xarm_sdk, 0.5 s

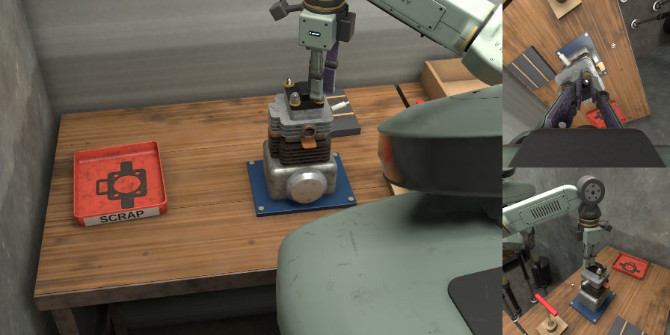R 688 -41 249, 0 0 -100, -79 61 0, 13. Base. Camera -133 288 846, 73 -19 -66, -26 -97 -2
arm.set_servo_cartesian([688.3, -41.1, 248.6, -179.9, -0.1, -127.8])
arm.set_gripper_position(94)
base.move(0.0, 0.0, 0.0)

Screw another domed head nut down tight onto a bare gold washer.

arm.set_servo_cartesian([689.0, -43.2, 248.4, -180.1, -0.1, -191.9])
arm.set_gripper_position(55)
